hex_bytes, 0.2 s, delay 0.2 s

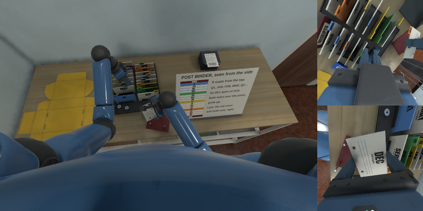R -25 735 305, -26 94 21, -43 -31 85, 89. L -173 679 453, 32 95 4, 51 -14 -85, 15. Base. Head 0 66. Camera 845, 0 91 41, 100 0 0

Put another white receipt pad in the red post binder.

7E97B882491A6F3ABB2917E36B78788476C19D3D83800800800800800
